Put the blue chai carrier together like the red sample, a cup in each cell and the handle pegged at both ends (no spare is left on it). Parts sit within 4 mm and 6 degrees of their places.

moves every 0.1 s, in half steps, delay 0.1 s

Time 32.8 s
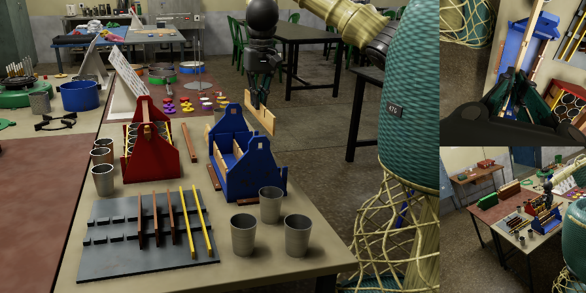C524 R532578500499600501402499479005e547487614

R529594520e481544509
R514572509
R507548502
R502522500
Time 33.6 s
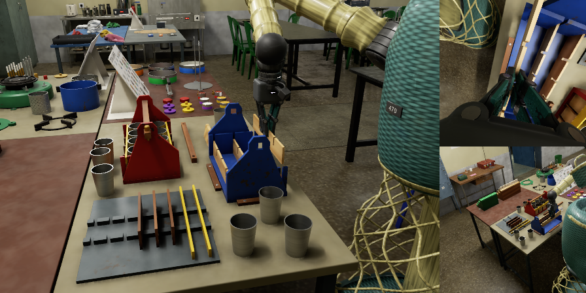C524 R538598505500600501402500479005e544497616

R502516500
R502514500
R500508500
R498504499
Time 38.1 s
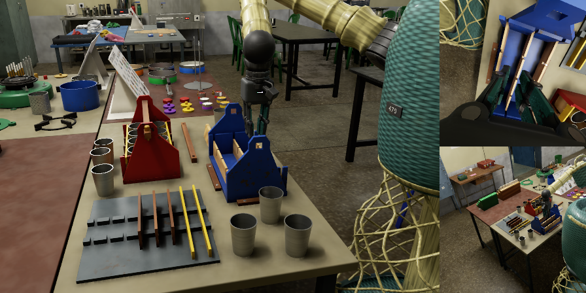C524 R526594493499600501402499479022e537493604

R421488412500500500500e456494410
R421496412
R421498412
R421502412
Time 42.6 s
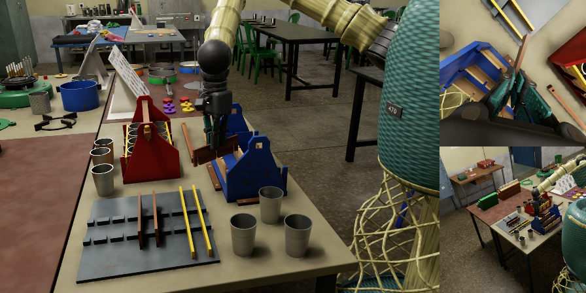C524 R502599489500600500437500578005e533487592

R557502608501552498500e569506605
R550506597501540498500e564516594
R535514570501526498500e544516563
R522518540502514500500e523514534
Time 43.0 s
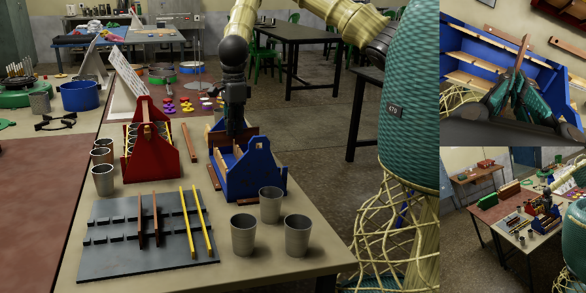C524 R515600513501600499473501596005e548488615

R510514516504506499500
R503504503502502500500
hold
hold
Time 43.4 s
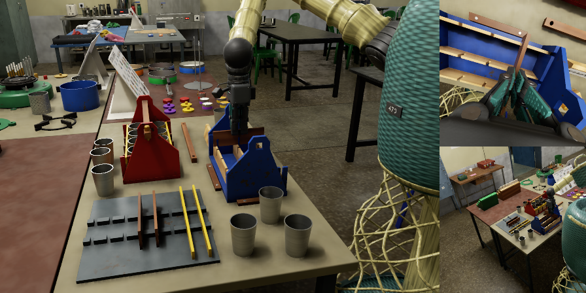C524 R518602518502600500479500598005e551489619

R498512499
R497522497502500501500
R499518496
R500506498
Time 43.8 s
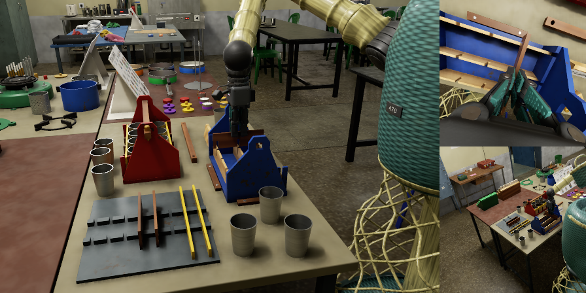C524 R517605518501600500479500598005e549490618

R500502502
R499504504
R499502504
R499502504
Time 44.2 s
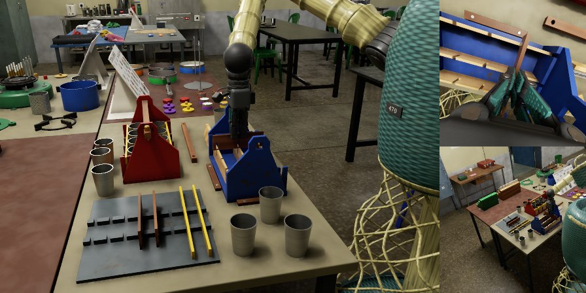C524 R517606518501600501479499598005e549490618

R500510502
R500522498
R500526498
R500522498
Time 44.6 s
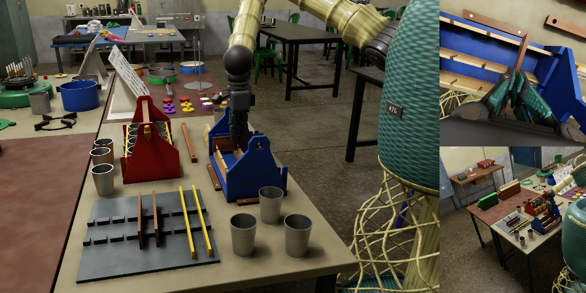C524 R517608518501600500479500598005e548491618

R502512500
R502506501
R502504501
R504504501
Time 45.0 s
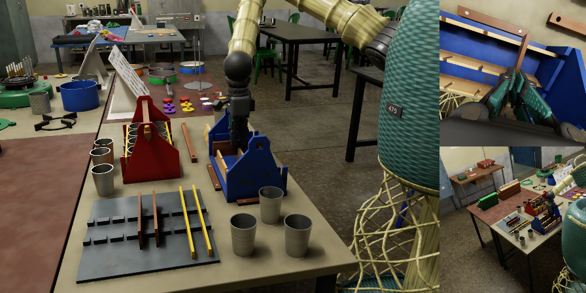C524 R517612518501600501479500598005e547492617

hold
R506508501
R502514500
R498522500
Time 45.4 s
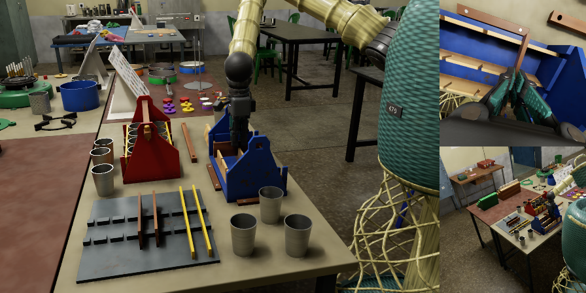C524 R518613518501600501479500598005e547492617

R498526500
R500522500
R500512500
hold
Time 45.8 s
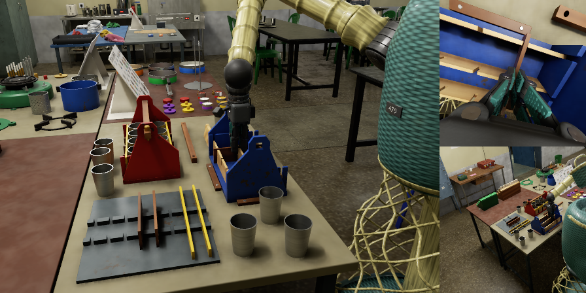C524 R518618518501600501479500598005e544494615

hold
R500502500500500500516
hold
R500502500
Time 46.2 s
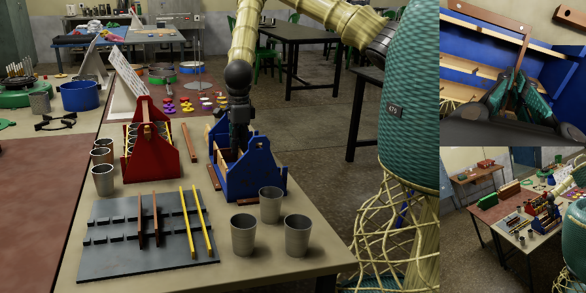C524 R518618518501600501479500598017e544494615

hold
R500488500
R500468498
R501442498
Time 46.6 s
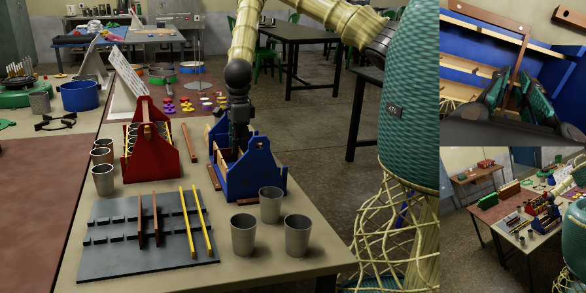C524 R517616518501600501479500598022e544494615

R502416500e537474524
R489414482500494500500e524472505
R469434450500484500500e487468462
R452460419502472500500e455472424
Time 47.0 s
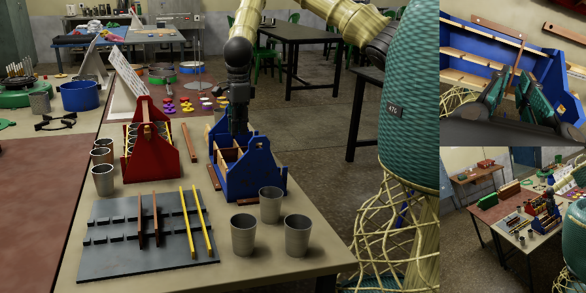C524 R516600516500600500476500597022e550489618

R441484401502462500500e436484404
R438496396500454500500
R438500396498446500500
R438502396498440500500
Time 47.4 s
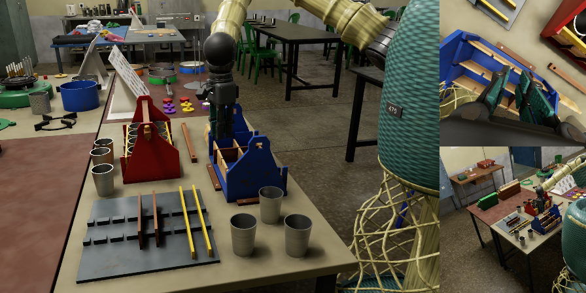C524 R503596494501600502447499585022e538485599

R437500394498438500500
R435500394499436502500
R436500396499434502500
R438502396498434500500
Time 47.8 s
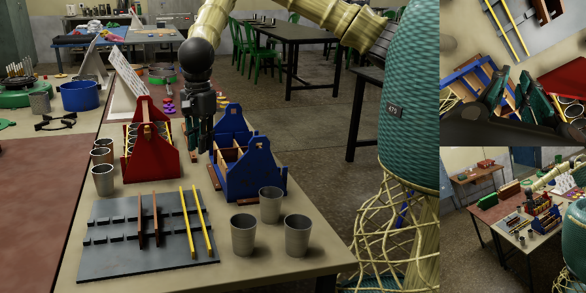C524 R489596471501600502414500551022e525489578

R438504396498436500500
R436510396499440502500
R436516398499446502500
R443532407499454502500
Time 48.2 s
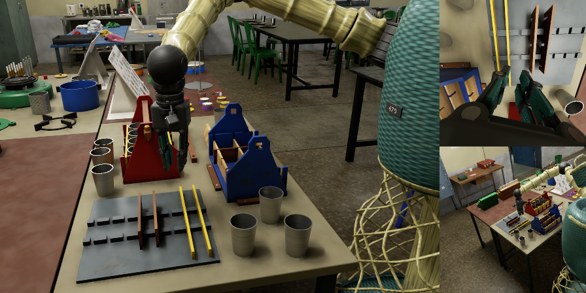C524 R475598448501600502400501506022e515498557

R453550423499462502500
R467554448499474502500
R484548475499484502500
R494532491
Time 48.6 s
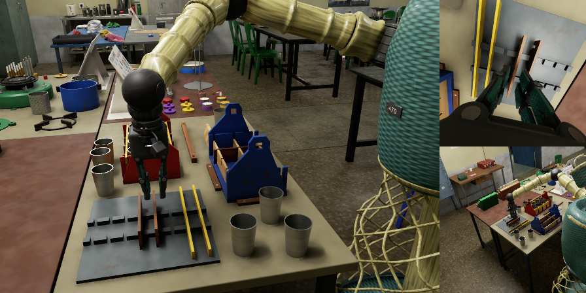C524 R466607434501600501402501481022e510510539

R498514500499498502500
hold
hold
hold
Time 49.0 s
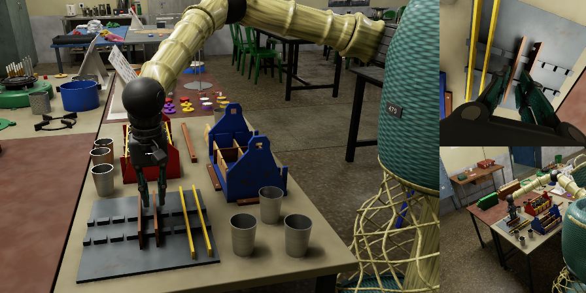C524 R465610433500600501402500479022e509512538

R500520500
R500538498
R500542498502500500500
R502532500
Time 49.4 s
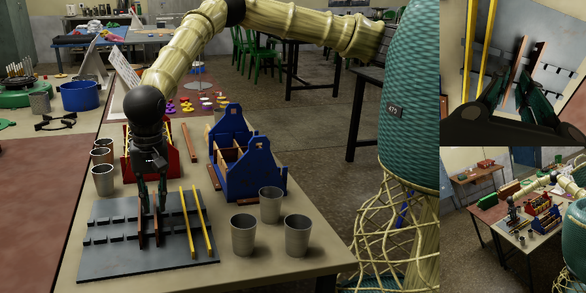C524 R465616433500600501402500479022e509515537

R502516500
hold
hold
R500500500500500500478
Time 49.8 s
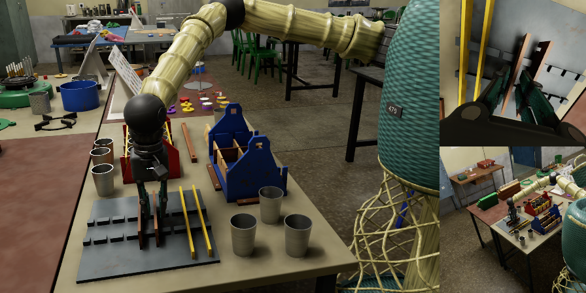C524 R465619433500600501402500479022e508517536

hold
hold
hold
hold
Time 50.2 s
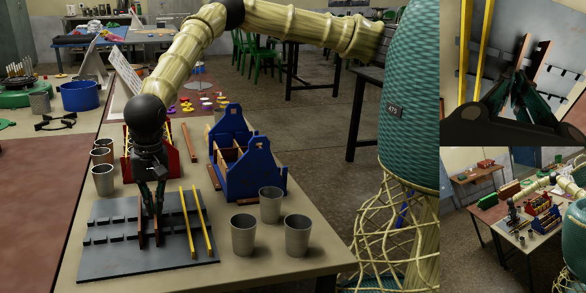C524 R465619433500600501402500479005e508517536

hold
R501488498
R502468500
R508444508500506500500
R520422524500518500500
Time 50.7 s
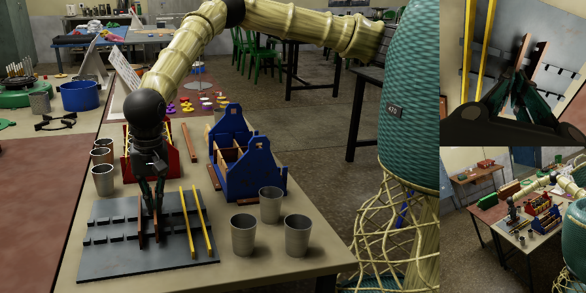C524 R465614433500600501402500480005e508515537

R540426548500532500500
R561446574500544498500
R573470589500556498500
R577484597501564498500
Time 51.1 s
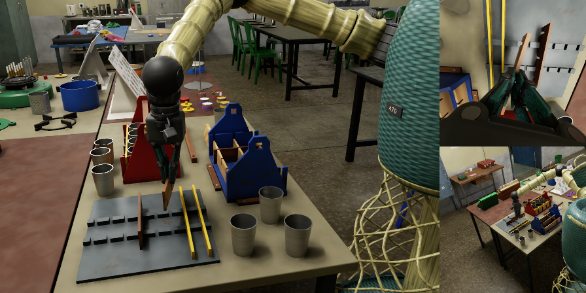C524 R476601446499600501400499507005e513502549

R579494596501570498500
R579498596501574498500
R579500596501576496500
R579502598499576496500
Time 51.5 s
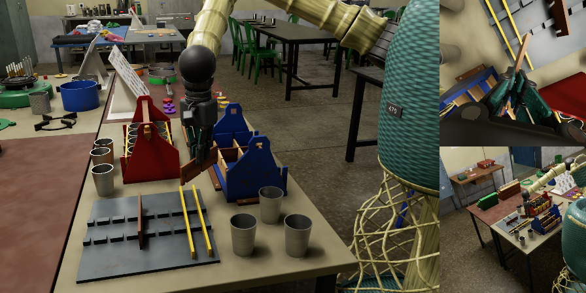C524 R493599467500600501418500558005e521491569

R579502598501572498500
R579500596501566498500
R575500591501556498500
R570504586501546498500
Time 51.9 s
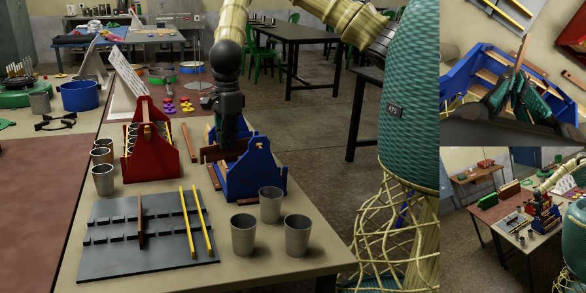C524 R510599488501600499458501591005e533483588

R556510569501534498500
R536518545501520498500
R518516522502510500500
R508508506
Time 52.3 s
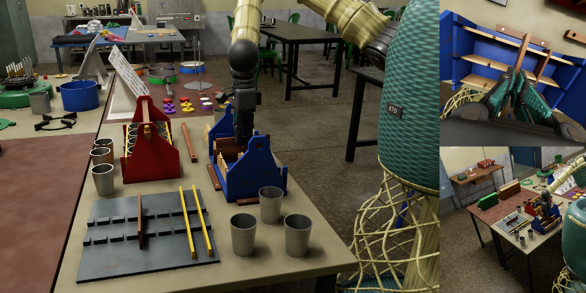C524 R521602501501600499479501598005e542481602

R502502501502500500500
hold
hold
R499512496
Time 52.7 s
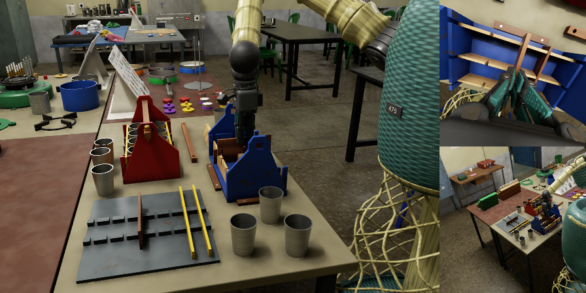C524 R521603502501600500479500598005e542481602

R499520496
R497516497
R498508499
R500502502500500502500
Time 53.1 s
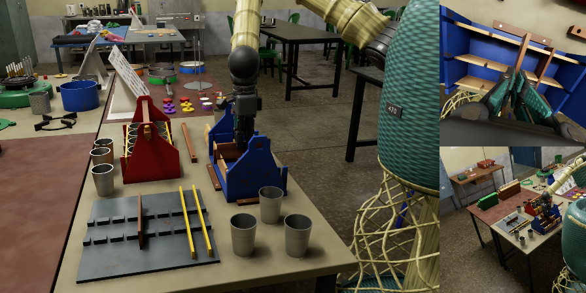C524 R521606501502600500479500598005e540482600

R499502504
R499502504
R499502504
R500512502502500500500
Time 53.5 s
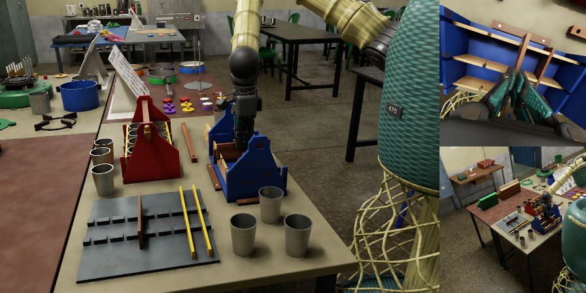C524 R521606502501600500479500598005e540483601

R500522498
R500526498
R502522500
R502514500
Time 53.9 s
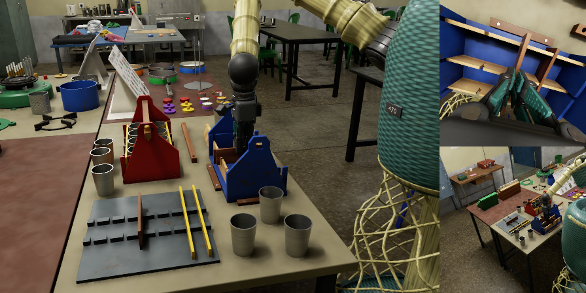C524 R521611502501600501479500598005e538484599

R502506500
R502504501
R504504501
R504506501
R504506501
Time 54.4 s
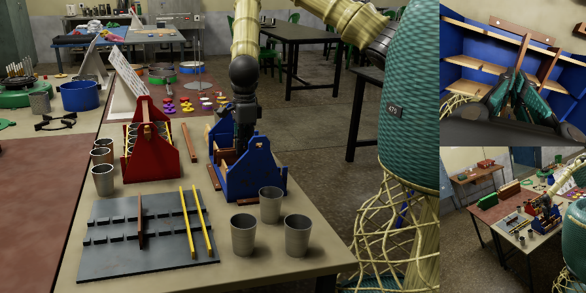C524 R521612502501600501479500598005e537485598

R500512500
R498522500
R498526500
R500522500
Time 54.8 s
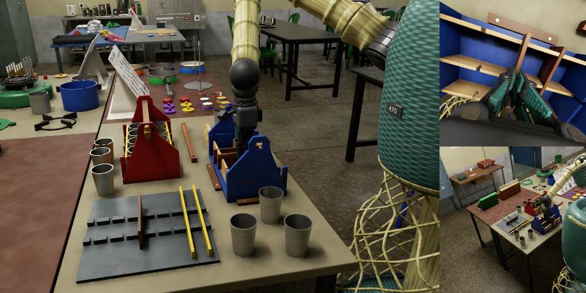C524 R521615502501600501479500598005e536486597

R500512500
R500504500
hold
hold
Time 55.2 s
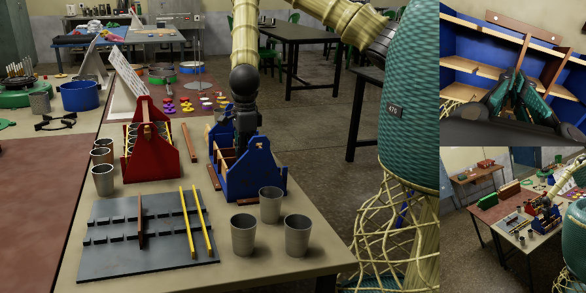C524 R521618502501600501479500598005e535487596

R500500500
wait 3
R500500500500500500516
hold
hold
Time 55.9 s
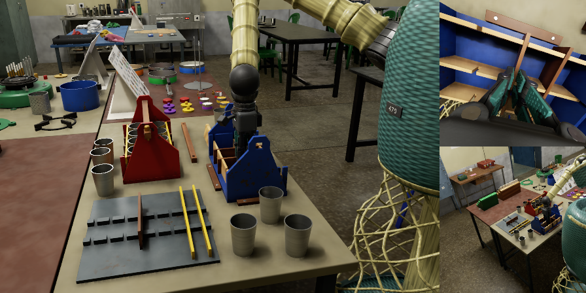C524 R521618502501600500479500598017e535487596

hold
R500492498
R500474498
R500448498
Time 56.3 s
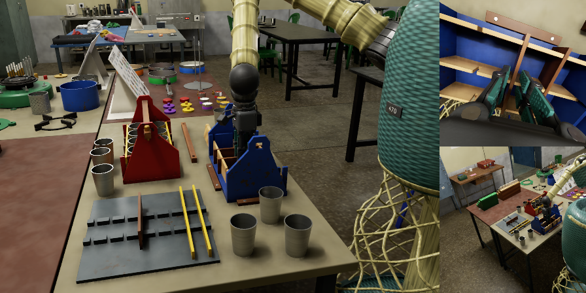C524 R521617502501600501479500598022e535487596

R497420495500498500500
R483418479500490500500
R451450444500478500500
R424482415502464500500
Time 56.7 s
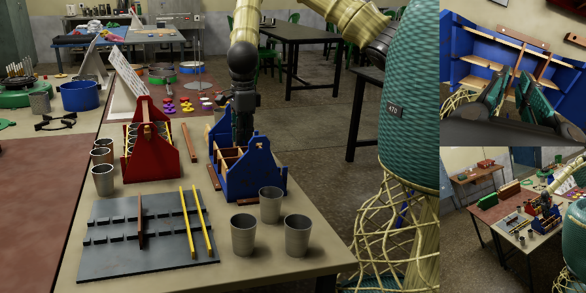C524 R518601498501600500473500596022e540481599

R413498406502452500500
R415500405500442500500
R418498409498436500500
R416500407499432502500
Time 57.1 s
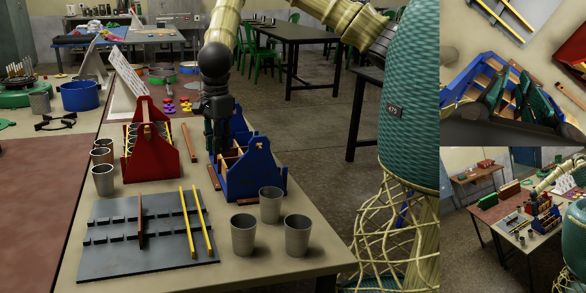C524 R500600478501600502439499579022e529484581

R414502408499430502500
R416502407499428502500
R416502407499428502500
R416504407499432502500
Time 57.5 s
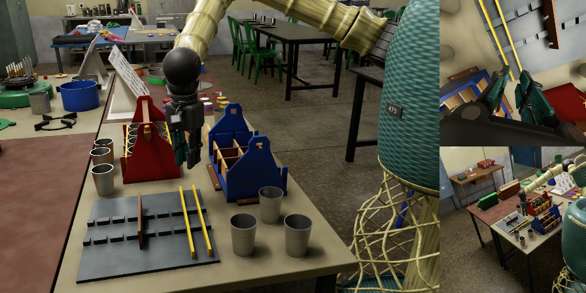C524 R481600458501600502407500537022e519493564

R414508408499438502500
R419516411499446502500
R429530420499456502500
R444540439499466502500
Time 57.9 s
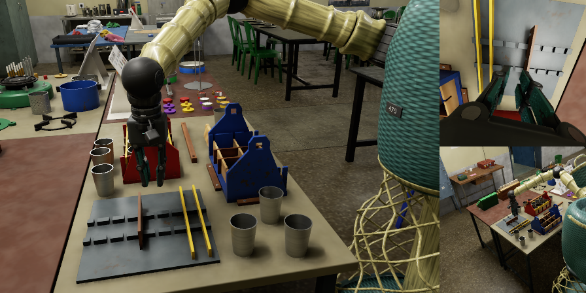C524 R463602438501600501400501493022e511505544

R467542467499478502500
R487536487499490504500
R495518497
hold
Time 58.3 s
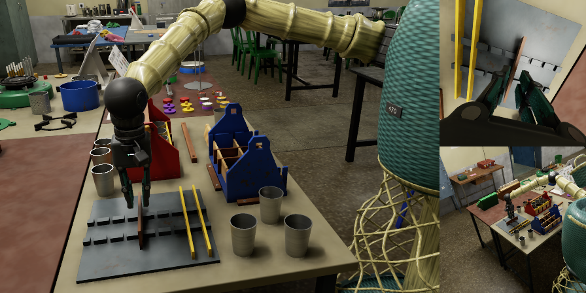C524 R456610431500600501402500479022e509515533

R500500500500500500500
hold
hold
R502518500
